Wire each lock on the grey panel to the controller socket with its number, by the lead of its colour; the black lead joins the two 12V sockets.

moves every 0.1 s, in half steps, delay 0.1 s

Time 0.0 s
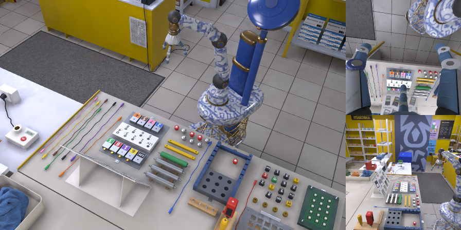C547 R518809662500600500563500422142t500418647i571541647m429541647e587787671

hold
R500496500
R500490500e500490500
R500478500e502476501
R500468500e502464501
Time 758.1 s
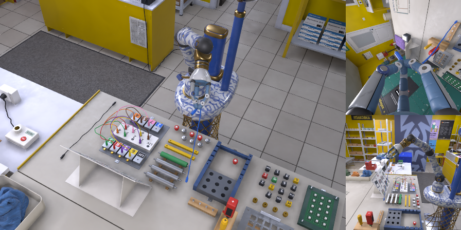C547 R539740484490557419578556529000t500496647i507504648m494504648e529742605

hold
hold
hold
hold
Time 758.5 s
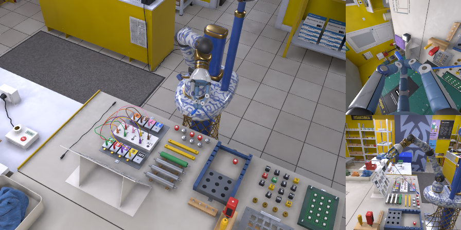C547 R539740484490557419578556529000t500496647i507504648m494504648e529742605

hold
hold
hold
hold
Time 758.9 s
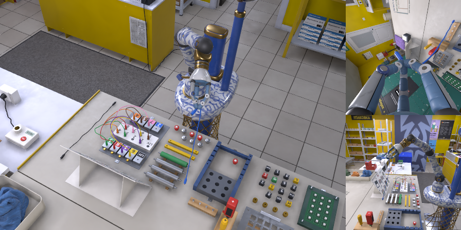C547 R539740484490557419578556529000t500496647i507504648m494504648e529742605

hold
hold
hold
hold
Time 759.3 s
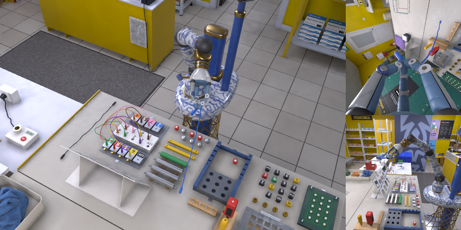C547 R539740484490557419578556529000t500496647i507504648m494504648e529742605

hold
hold
hold
hold
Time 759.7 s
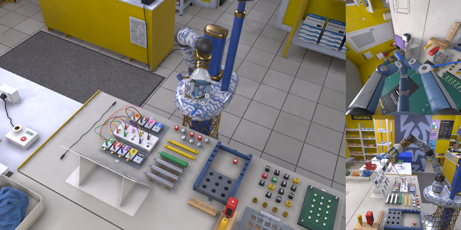C547 R539740484490557419578556529000t500496647i507504648m494504648e529742605

hold
hold
hold
hold
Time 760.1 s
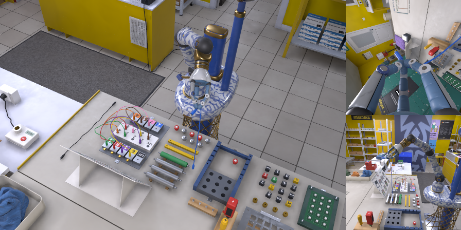C547 R539740484490557419578556529000t500496647i507504648m494504648e529742605

hold
hold
hold
hold
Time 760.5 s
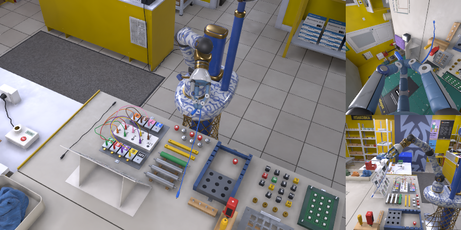C547 R539740484490557419578556529000t500496647i507504648m494504648e529742605

hold
hold
hold
hold
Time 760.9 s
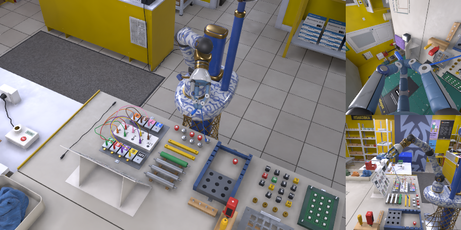C547 R539740484490557419578556529000t500496647i507504648m494504648e529742605

hold
hold
hold
hold
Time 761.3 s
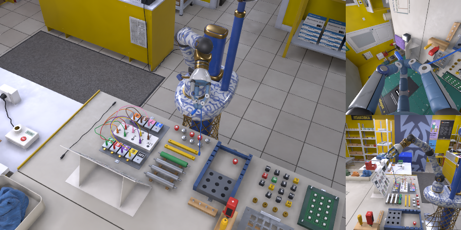C547 R539740484490557419578556529000t500496647i507504648m494504648e529742605

hold
hold
hold
hold
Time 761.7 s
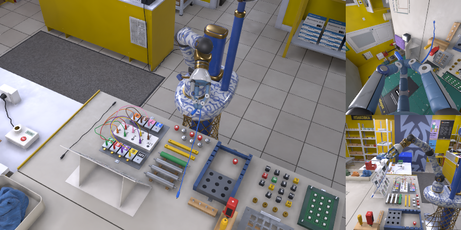C547 R539740484490557419578556529000t500496647i507504648m494504648e529742605

hold
hold
hold
hold
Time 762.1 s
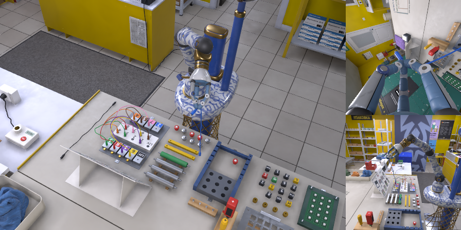C547 R539740484490557419578556529000t500496647i507504648m494504648e529742605

hold
hold
hold
hold
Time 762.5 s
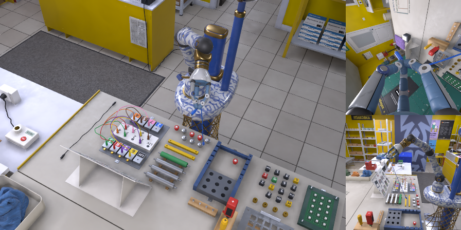C547 R539740484490557419578556529000t500496647i507504648m494504648e529742605

hold
hold
hold
hold
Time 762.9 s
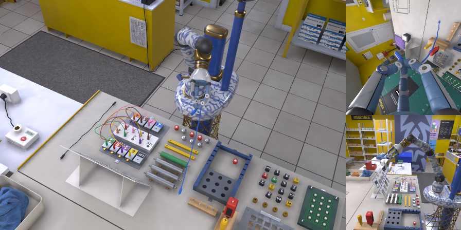C547 R539740484490557419578556529000t500496647i507504648m494504648e529742605

hold
hold
hold
hold
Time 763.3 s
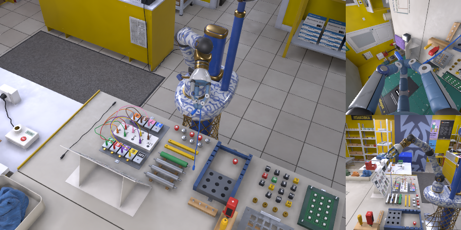C547 R539740484490557419578556529000t500496647i507504648m494504648e529742605

hold
hold
hold
hold
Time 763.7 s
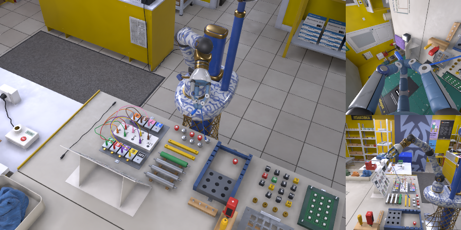C547 R539740484490557419578556529000t500496647i507504648m494504648e529742605

hold
hold
hold
hold
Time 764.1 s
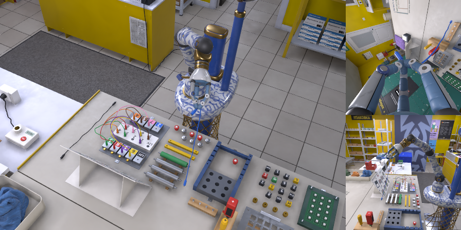C547 R539740484490557419578556529000t500496647i507504648m494504648e529742605

hold
hold
hold
hold
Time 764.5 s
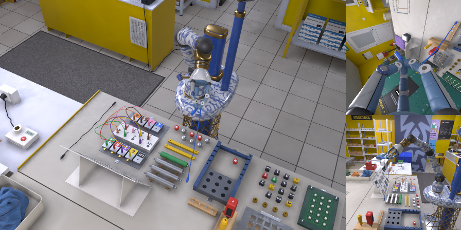C547 R539740484490557419578556529000t500496647i507504648m494504648e529742605

hold
hold
hold
hold
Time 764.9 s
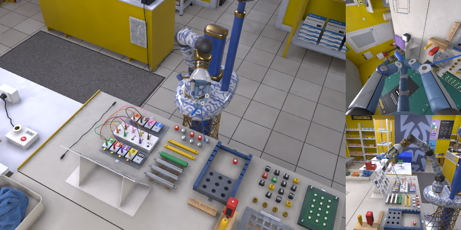C547 R539740484490557419578556529000t500496647i507504648m494504648e529742605

hold
hold
hold
hold
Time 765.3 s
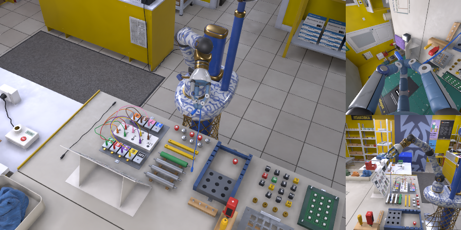C547 R539740484490557419578556529000t500496647i507504648m494504648e529742605

hold
hold
hold
hold
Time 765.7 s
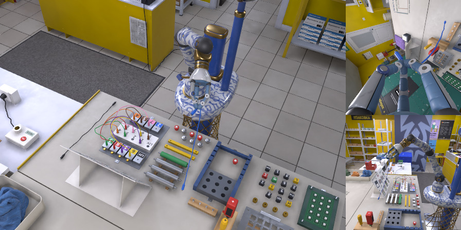C547 R539740484490557419578556529000t500496647i507504648m494504648e529742605

hold
hold
hold
hold
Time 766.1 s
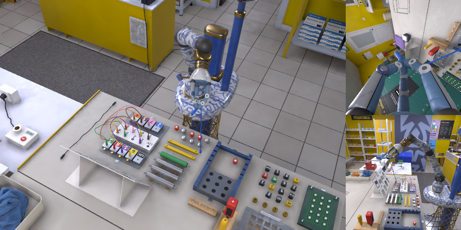C547 R539740484490557419578556529000t500496647i507504648m494504648e529742605

hold
hold
hold
hold
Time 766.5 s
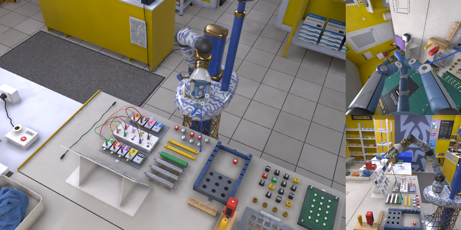C547 R539740484490557419578556529000t500496647i507504648m494504648e529742605

hold
hold
hold
hold
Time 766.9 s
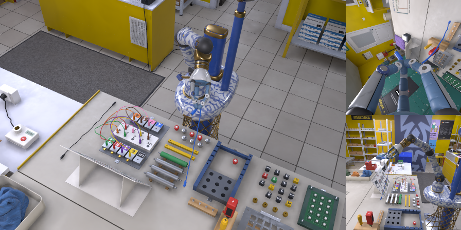C547 R539740484490557419578556529000t500496647i507504648m494504648e529742605

hold
hold
hold
hold
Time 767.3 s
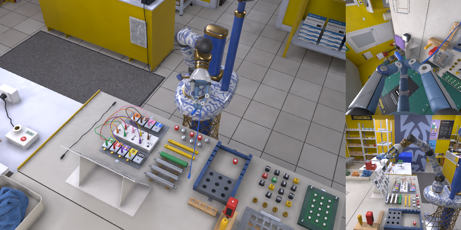C547 R539740484490557419578556529000t500496647i507504648m494504648e529742605

hold
hold
hold
hold
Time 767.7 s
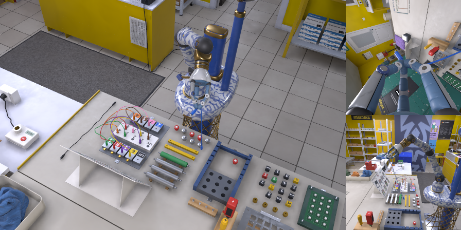C547 R539740484490557419578556529000t500496647i507504648m494504648e529742605

hold
hold
hold
hold
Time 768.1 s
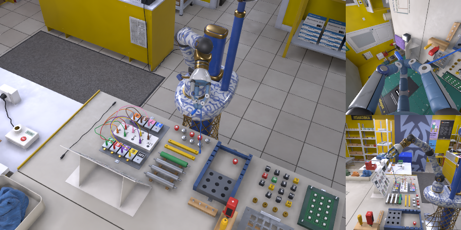C547 R539740484490557419578556529000t500496647i507504648m494504648e529742605

hold
hold
hold
hold
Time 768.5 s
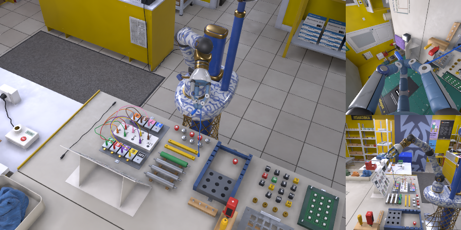C547 R539740484490557419578556529000t500496647i507504648m494504648e529742605

hold
hold
hold
hold
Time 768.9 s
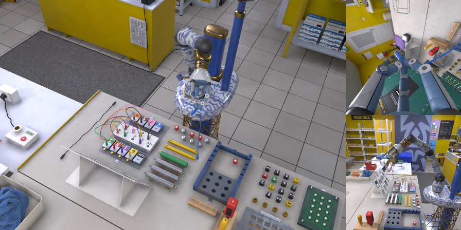C547 R539740484490557419578556529000t500496647i507504648m494504648e529742605

hold
hold
hold
hold
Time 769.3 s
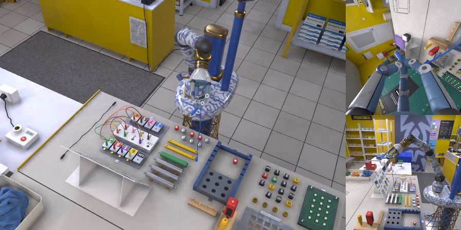C547 R539740484490557419578556529000t500496647i507504648m494504648e529742605

hold
hold
hold
hold
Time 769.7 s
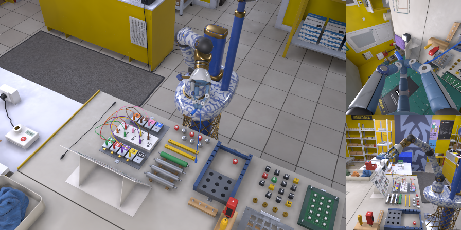C547 R539740484490557419578556529000t500496647i507504648m494504648e529742605

hold
hold
hold
hold
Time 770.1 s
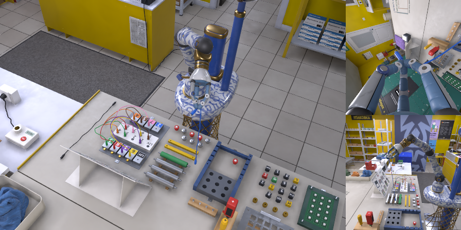C547 R539740484490557419578556529000t500496647i507504648m494504648e529742605

hold
hold
hold
hold
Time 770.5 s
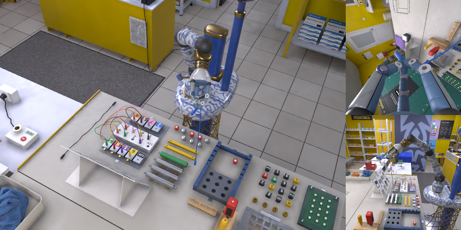C547 R539740484490557419578556529000t500496647i507504648m494504648e529742605

hold
hold
hold
hold
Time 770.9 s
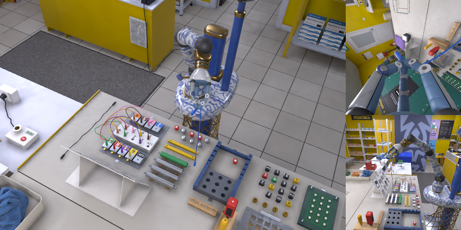C547 R539740484490557419578556529000t500496647i507504648m494504648e529742605

hold
hold
hold
hold
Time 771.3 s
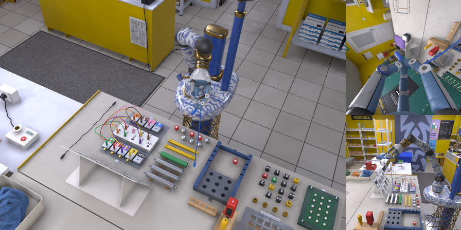C547 R539740484490557419578556529000t500496647i507504648m494504648e529742605

hold
hold
hold
hold
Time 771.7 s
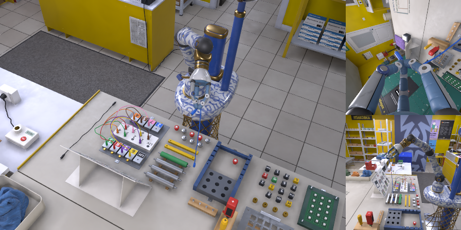C547 R539740484490557419578556529000t500496647i507504648m494504648e529742605

hold
hold
hold
hold
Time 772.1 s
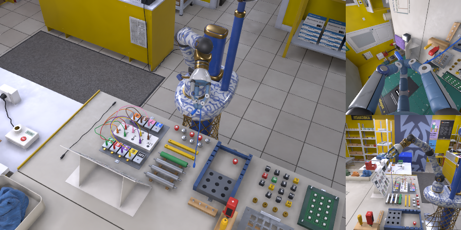C547 R539740484490557419578556529000t500496647i507504648m494504648e529742605

hold
hold
hold
hold
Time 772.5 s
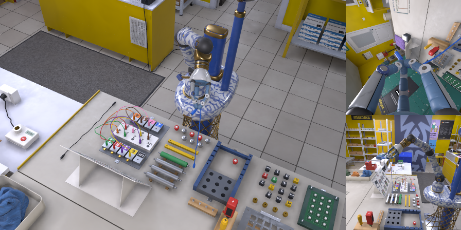C547 R539740484490557419578556529000t500496647i507504648m494504648e529742605

hold
hold
R497498501500504496500
R495494502499506491500
R491488505497512486500
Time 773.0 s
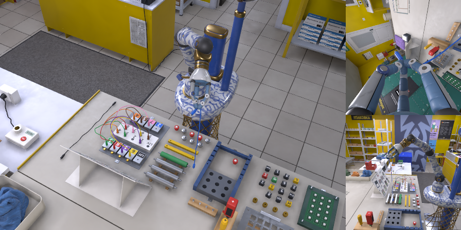C547 R538740484490557419579554528000t500496647i507504648m494504648e529741605

R484484507495518481500
R477482510495522474500
R468482511494526472500
R458482514492530467500
